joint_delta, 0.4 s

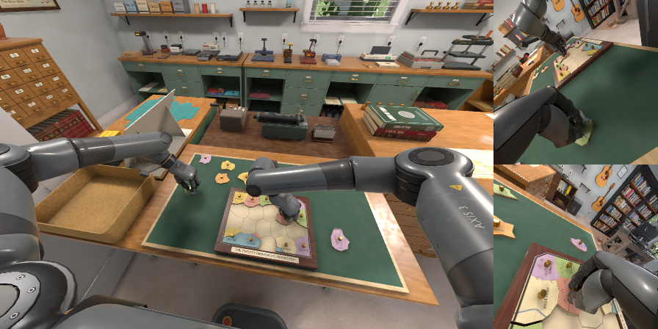R joints 82 32 -96 100 94 -102 -161, 459 -86 868, 0 -2 -100, -42 -91 2, 2, tips 17 36 123, 24 55 124, 6 52 124, -14 43 56. L joints 64 76 -85 85 136 -57 -90, 528 326 857, 0 0 -100, 0 100 0, 2, tips 17 -37 123, 24 -57 124, 6 -55 124, -13 -40 63. Torso joints 684. Base. Camera 130 13 1441, 70 11 -71, 15 -99 0

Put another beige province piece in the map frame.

R500500500500500500501499t500499500i500501500m500501500r500500500 L504506502506499496505498t501491497i500505498m500504499r500500495 B500500500
